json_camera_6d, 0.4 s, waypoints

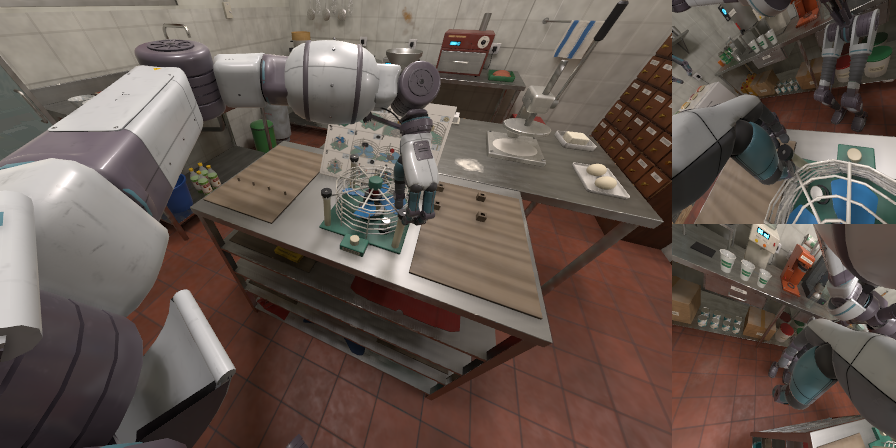R 638 196 104, 0 71 71, -76 45 -46, 36, tips 21 30 153, 30 86 155, 6 86 155. L 164 -33 536, -1 71 71, -23 -69 69, 34, tips 21 -30 153, 30 -85 155, 6 -85 155. Base. Head 45 45. Camera 497, 0 -71 -70
{"right": {"position": [0.638, 0.196, 0.104], "rotation": [0.644, 0.541, -0.540, -0.765, 0.454, -0.457], "gripper": 0.036, "thumb": [0.021, 0.030, 0.153], "index": [0.030, 0.086, 0.155], "middle": [0.006, 0.086, 0.155]}, "left": {"position": [0.164, -0.033, 0.536], "rotation": [-0.972, 0.162, -0.169, -0.234, -0.689, 0.686], "gripper": 0.034, "thumb": [0.021, -0.030, 0.153], "index": [0.030, -0.085, 0.155], "middle": [0.006, -0.085, 0.155]}, "base": [0.000, 0.000, 0.000], "head": [0.783, 0.780]}

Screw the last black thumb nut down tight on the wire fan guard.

{"right": {"position": [0.638, 0.196, 0.104], "rotation": [0.645, 0.540, -0.541, -0.764, 0.454, -0.457], "gripper": 0.036, "thumb": [0.021, 0.030, 0.153], "index": [0.030, 0.086, 0.155], "middle": [0.006, 0.086, 0.155]}, "left": {"position": [0.164, -0.032, 0.534], "rotation": [-0.583, 0.574, -0.575, -0.812, -0.409, 0.416], "gripper": 0.035, "thumb": [0.022, -0.031, 0.153], "index": [0.030, -0.085, 0.154], "middle": [0.006, -0.085, 0.155]}, "base": [0.000, 0.000, 0.000], "head": [0.781, 0.780]}
